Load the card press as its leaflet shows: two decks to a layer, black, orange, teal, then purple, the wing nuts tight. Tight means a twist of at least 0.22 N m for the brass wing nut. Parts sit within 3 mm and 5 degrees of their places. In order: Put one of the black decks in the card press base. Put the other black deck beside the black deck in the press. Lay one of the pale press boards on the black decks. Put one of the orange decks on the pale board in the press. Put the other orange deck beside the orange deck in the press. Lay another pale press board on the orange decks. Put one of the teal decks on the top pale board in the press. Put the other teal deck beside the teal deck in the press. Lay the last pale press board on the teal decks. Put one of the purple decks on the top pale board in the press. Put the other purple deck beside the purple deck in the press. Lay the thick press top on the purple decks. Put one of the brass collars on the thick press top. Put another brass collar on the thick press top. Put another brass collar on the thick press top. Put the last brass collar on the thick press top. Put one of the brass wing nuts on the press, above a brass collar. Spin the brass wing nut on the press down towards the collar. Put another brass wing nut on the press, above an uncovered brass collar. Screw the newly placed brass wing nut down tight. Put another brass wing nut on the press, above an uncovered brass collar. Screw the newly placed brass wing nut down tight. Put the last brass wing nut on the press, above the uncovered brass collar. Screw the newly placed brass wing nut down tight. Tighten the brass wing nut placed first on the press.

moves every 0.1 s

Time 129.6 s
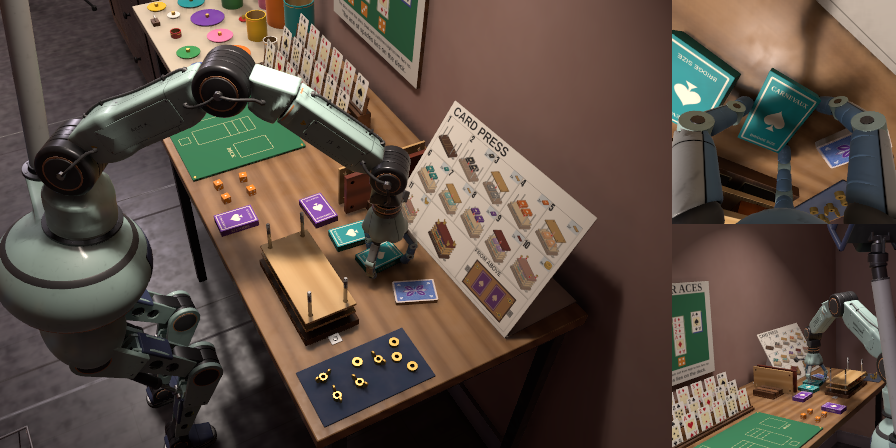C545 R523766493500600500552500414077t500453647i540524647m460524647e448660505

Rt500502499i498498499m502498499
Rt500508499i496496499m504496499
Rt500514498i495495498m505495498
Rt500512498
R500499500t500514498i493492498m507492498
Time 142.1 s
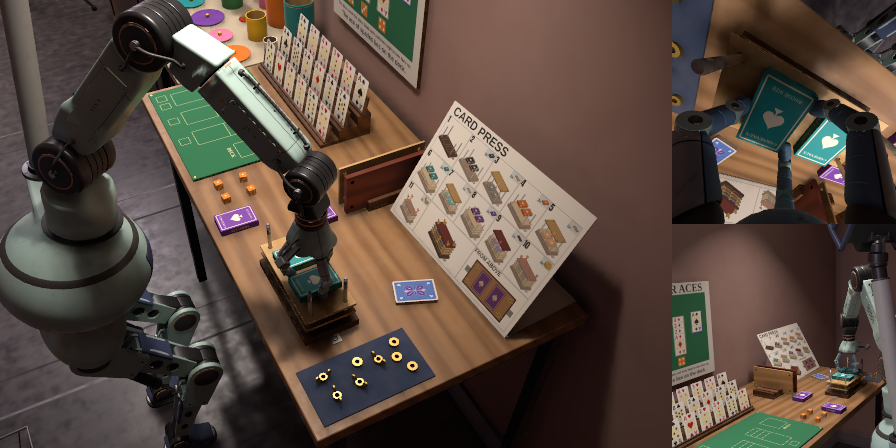C545 R485748466499600499457500590069t500451647i534520646m466521646e424633498

R500504500
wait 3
Rt500507499i500496499m501496499
Rt500499500i499500500m501500500
Rt500498500i502501500m498501500
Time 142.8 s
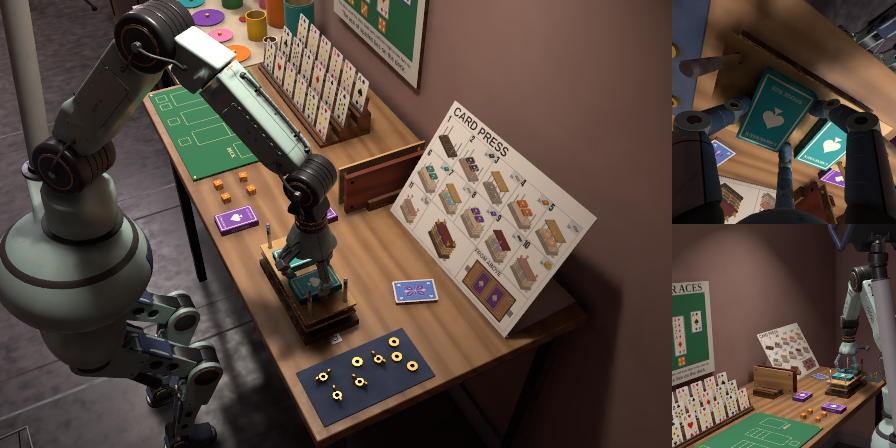C545 R485749466499600499457500590071t500449647i533520646m466522646e424634498

Rt500496500i504502500m496502500
Rt500491500i515508500m486506500
hold
Rt500498500i509505500m492504500
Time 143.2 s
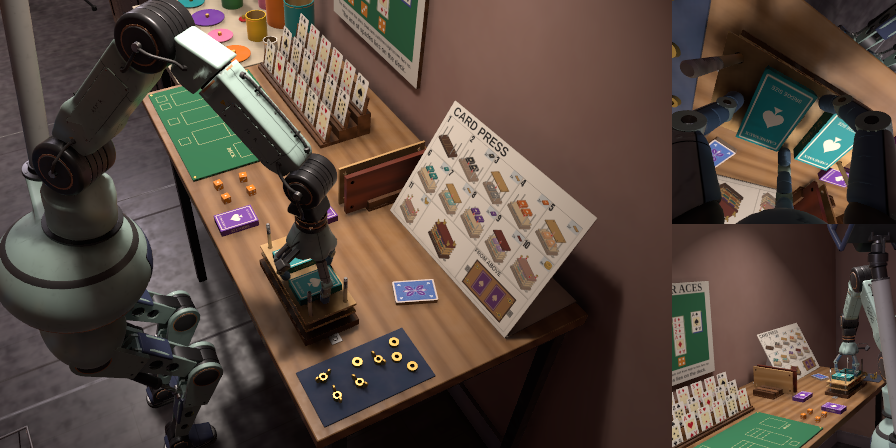C545 R485749466499600499457500590094t500441647i546527647m454527646e424634498

Rt500503500
R500497500
R500491500
R500487500
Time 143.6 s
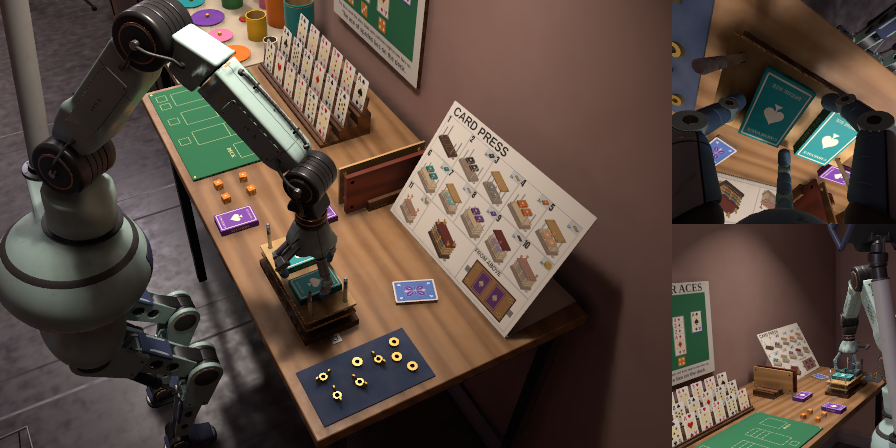C545 R485746466499600499457500590094t500444647i547528647m453528646e423633498

R500486500
R500489500
hold
hold
